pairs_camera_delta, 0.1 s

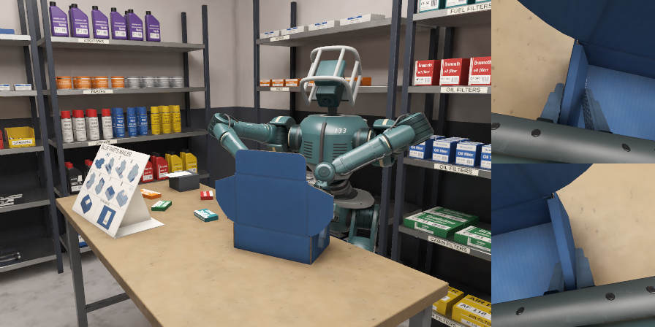R -2 225 1267, -18 97 -13, -87 -9 48, 9. L 200 232 1144, -19 96 -19, -86 -7 50, 29. Base. Camera 1303, -1 -98 -20

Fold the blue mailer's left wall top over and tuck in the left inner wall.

R: position x=+0 y=+1 z=-2 rotation rx=-1.0 ry=+0.1 rz=+0.6 grip=-9 | L: position x=+2 y=+2 z=+0 rotation rx=+0.2 ry=+0.4 rz=-0.2 grip=-10 | base forward=+0 left=+0 turn_left=+0.0
